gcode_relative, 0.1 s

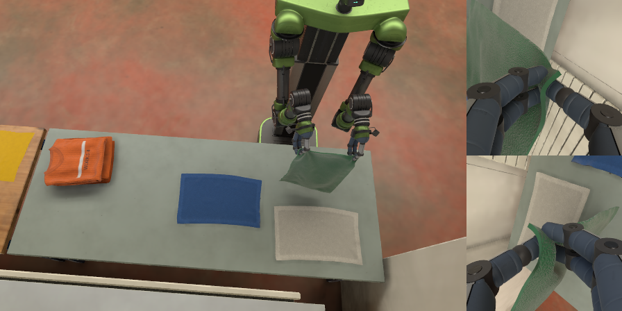R 568 -121 1303, 58 0 -82, -74 -42 -52, 0, tips 0 -5 141, 12 6 144, -12 8 145. L 570 115 1303, 57 0 -82, 80 20 56, 0, tips 0 6 145, 12 -5 147, -12 -5 147. Base. Camera 1185 -385 2599, -40 -2 -91, -8 100 2

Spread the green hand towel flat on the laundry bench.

G4 P0
